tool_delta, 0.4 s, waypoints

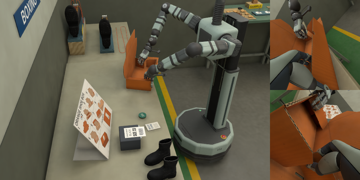R 37 1068 1839, -33 94 -4, -42 -19 -89, 0, tips 13 31 104, 18 41 105, 3 41 104, -10 41 102. L 90 1056 1563, -4 100 9, 24 9 -97, 81, tips 13 9 104, 17 -88 105, 3 -92 104, -11 -91 102. Base. Camera 1890, -1 58 81, 100 1 0

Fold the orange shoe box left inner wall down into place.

R500500503500500500500t503525489i497478488m500496497r500499499 L491512511489504520499t497500499i501497499m501506502r501503501 B500500500
